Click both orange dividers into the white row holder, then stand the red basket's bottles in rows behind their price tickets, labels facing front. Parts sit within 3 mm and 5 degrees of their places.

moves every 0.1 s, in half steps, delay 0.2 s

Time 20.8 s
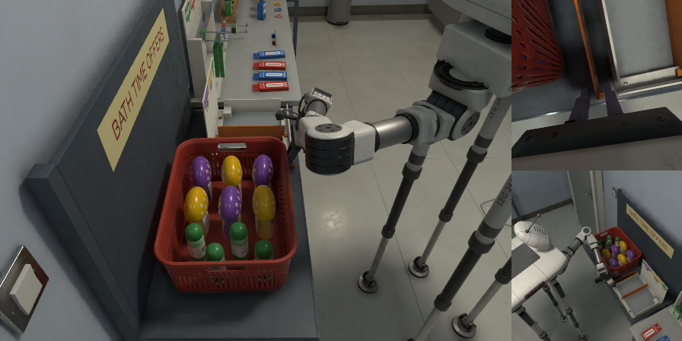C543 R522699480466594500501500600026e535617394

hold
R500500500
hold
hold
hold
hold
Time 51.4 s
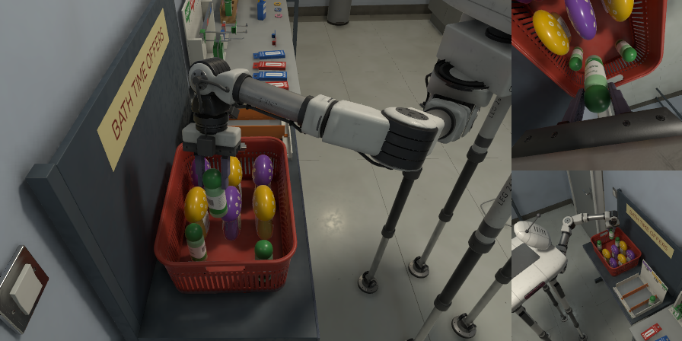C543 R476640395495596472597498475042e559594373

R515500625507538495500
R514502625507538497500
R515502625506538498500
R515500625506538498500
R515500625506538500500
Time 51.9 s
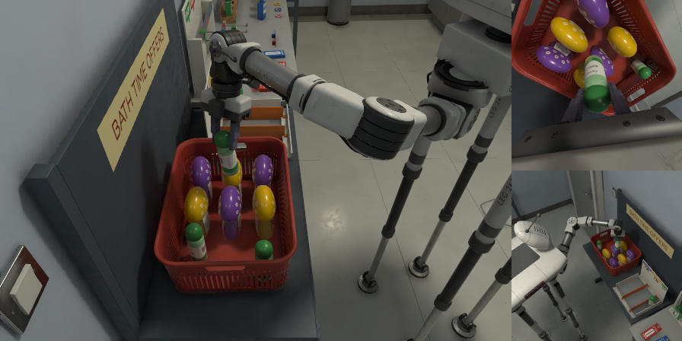C543 R479640429490597480582497443042e551594380

R515500625504538500500
R515500625504538500500
R514500625505540502500
R514500625503540503500
R515498625503538503500
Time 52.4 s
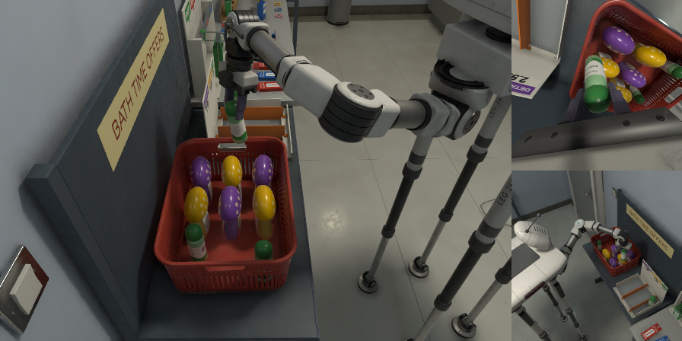C543 R483640459485598488560499420042e541594394

R515498625503538503500
R515502623502538506500
R515506623502538506500
R515512623502538506500
R515522623500538506500
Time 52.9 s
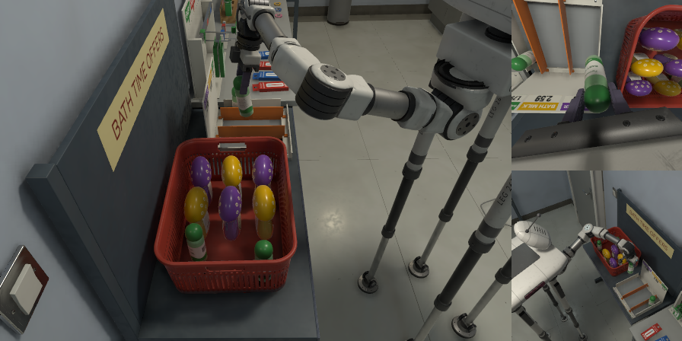C543 R487640496479598497524502403042e532595415

R513532619501536508500
R514542616501536508500
R514552610501534508500
R513560606500532506500
R512562600498530507500
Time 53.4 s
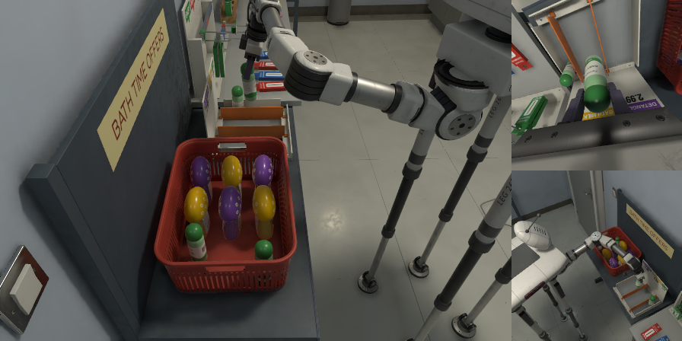C543 R490648528474596506489503401042e528600438

R511562590499528509500
R507548570500522506500
R505534547501516504500
R503516525
R501506508501502502500
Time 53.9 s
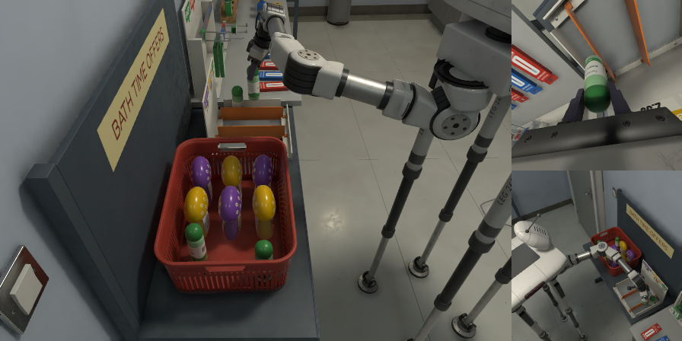C543 R493663553471595512463500407042e528608458

hold
hold
R499498498
hold
R499498498
R499498498
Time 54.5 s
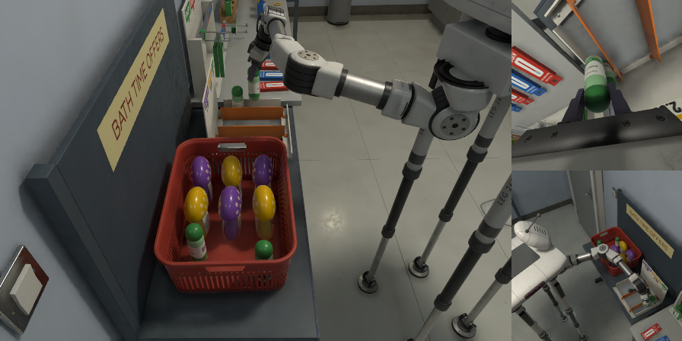C543 R494665557470594513460500408042e528610460

hold
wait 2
R496518500
R492540501
R489556500
R487562501
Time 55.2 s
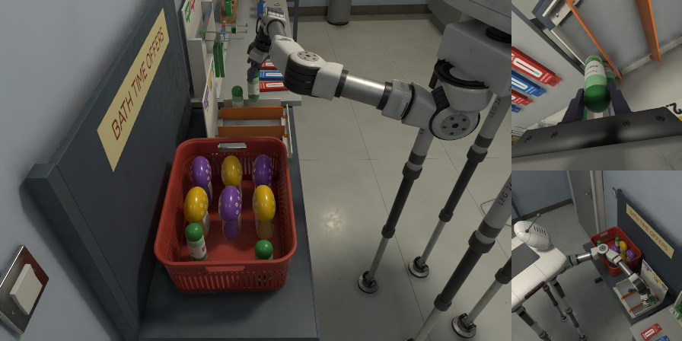C543 R493668556470594513460500408042e528610460

R487558501
R487550499
R489538500
R494528500
R498514501
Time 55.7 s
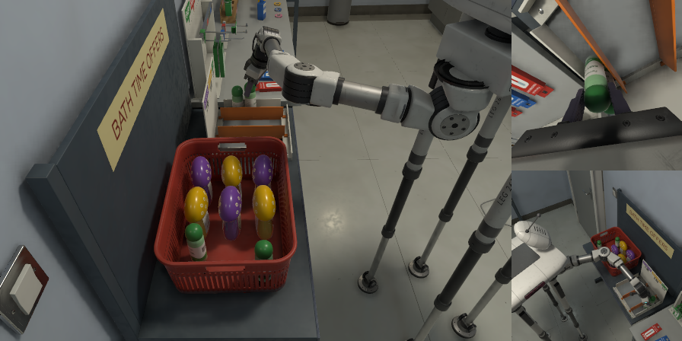C543 R490682556470594513460500408042e528618461

hold
hold
R500500500500500500511
hold
hold
hold
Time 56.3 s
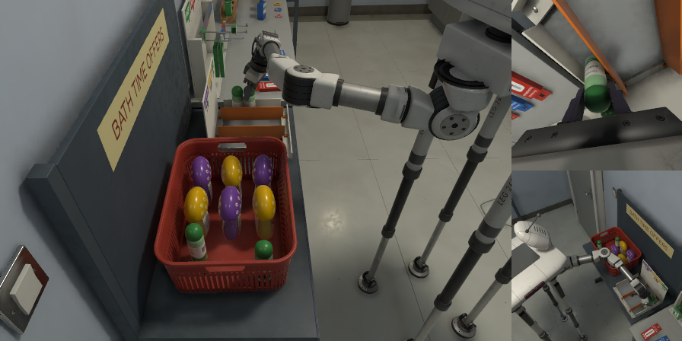C543 R489685556470594513460500408042e527620461

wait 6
R500502500
hold
hold
hold
R500474500
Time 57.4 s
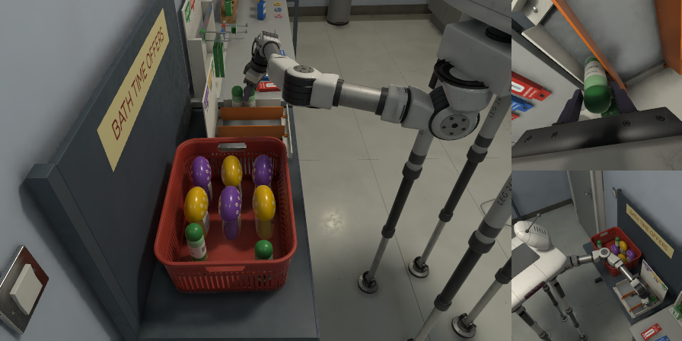C543 R489686556470594513460500408053e527620461

R500448500
R500422500e502470499
R500410496499498498500
R494408472499494498500
R489422444501488497500
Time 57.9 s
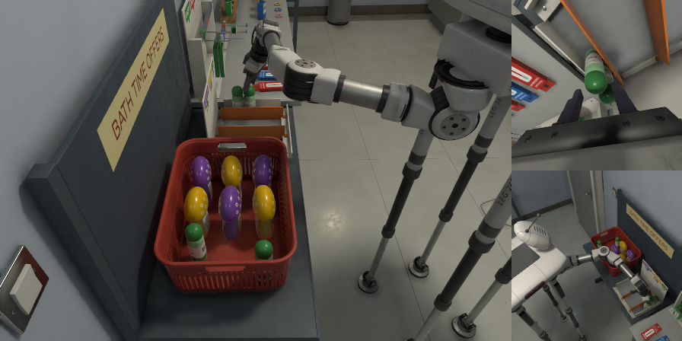C543 R489673556470594513460500408053e528616461

R484454414500480496500
R480486392500474494500
R479500384500472494500
R479502382500472494500
R479502382500472494500
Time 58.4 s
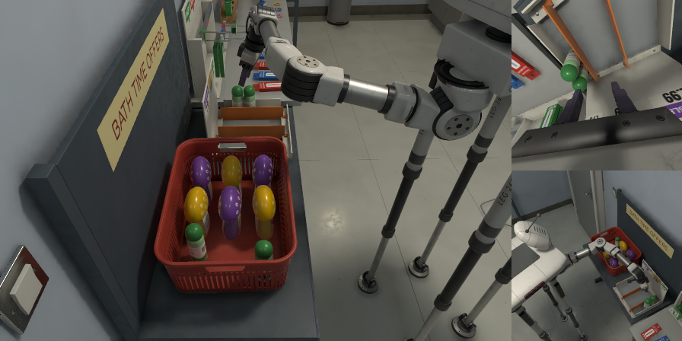C543 R486660536471595509476502403053e526607447

R479502384500472494500
R481500383500472496500
R480500381500472496500
R479500382499472496500
R479500384499472496500e522502423
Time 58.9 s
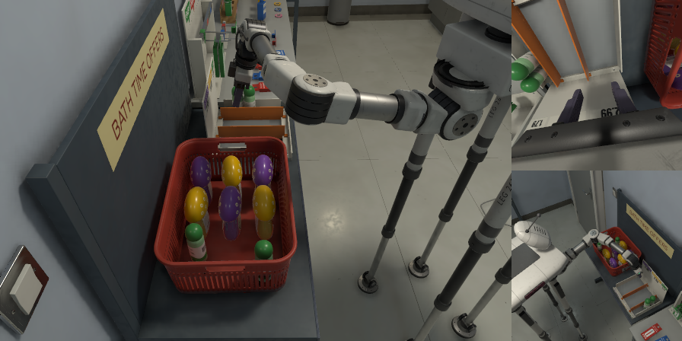C543 R481660508474596503499503400053e527605422

R479500384499472496500
R479502382499472496500
R479502382499472498500
R481500383497472499500
R479500384497472499500
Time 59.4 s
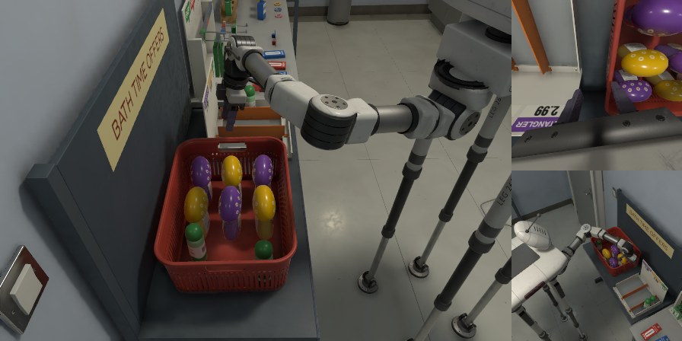C543 R476660476477597497525503403053e534605400

R479500384497472499500
R479502382497472499500
R479504382498472501500
R479506382498472501500
R479508384498472501500
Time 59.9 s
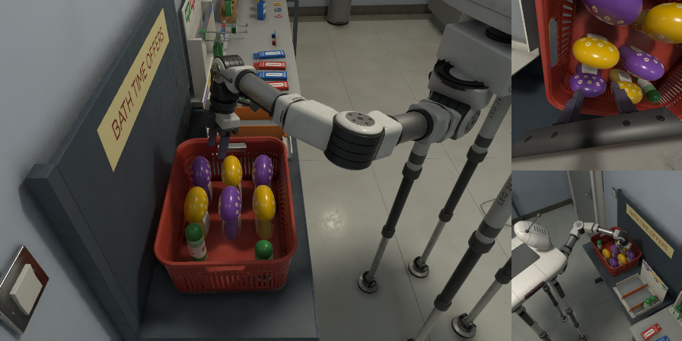C543 R470660445480597489549501413053e543604385

R479512384498472501500
R480516386496474501500
R481518389496474501500e519516476
R483516399497476503500
R487514421499482503500
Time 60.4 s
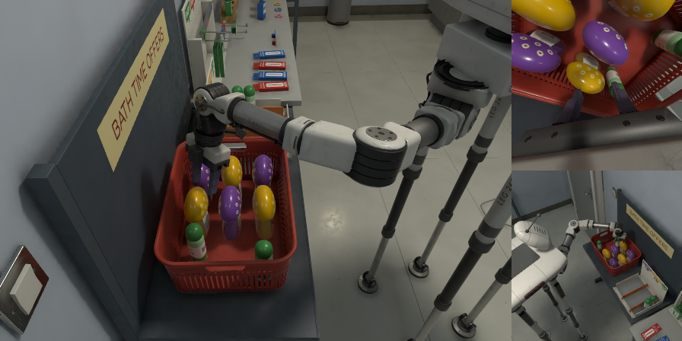C543 R465663410483597482572500430053e551606375

R490510446499488503500
R494504472498494501500
hold
hold
hold
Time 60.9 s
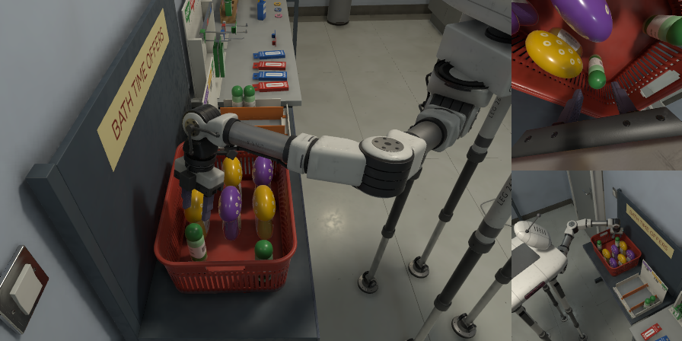C543 R462666394484597479580500440053e554608371

R497518497500500500503
R495538491
R492550490
R491552488
R491552488
R492550490
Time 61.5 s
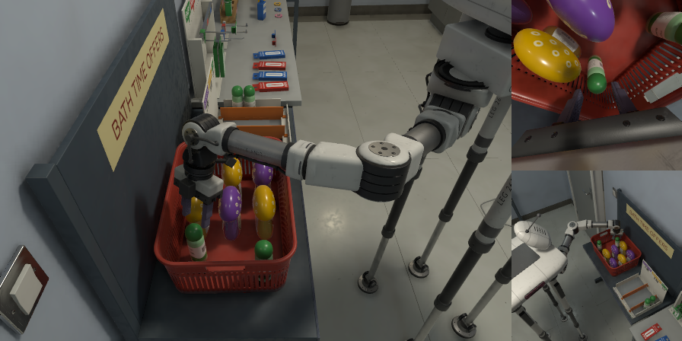C543 R461673393485597479580500440053e553612371

R493540492
R495530493
R499516496
hold
R500500500
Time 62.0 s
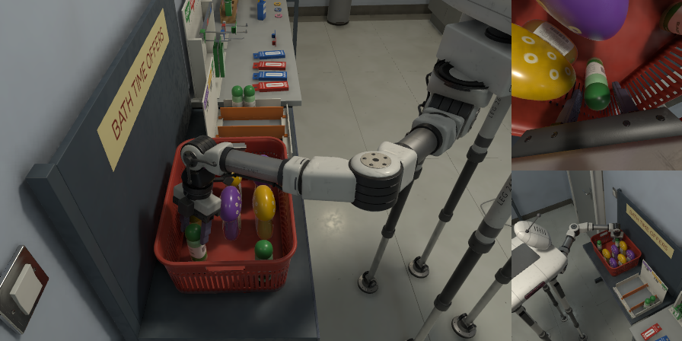C543 R459684391484597479580500440056e552618371

hold
R500500500500500500484
hold
hold
hold
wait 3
